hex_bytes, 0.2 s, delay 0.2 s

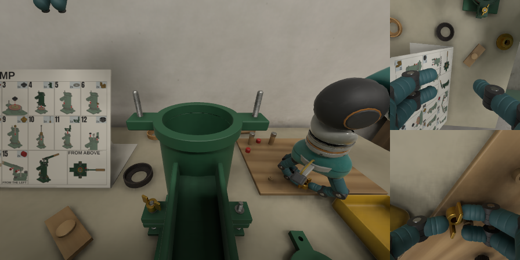R 272 291 234, 24 95 19, -59 -1 80, 11, tips 0 -15 129, 12 13 131, -12 14 128. L -204 -62 231, 0 100 -1, 4 -1 -100, 42, tips 0 30 145, 12 -29 146, -12 -29 146. Base. Head 0 30. Camera 310, 0 50 87, 100 0 0

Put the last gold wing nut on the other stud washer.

83A80B73580A874AE8FFF8008008008007F47F9800800800800800800800800800AB4800800800800800800800800800800800800800800
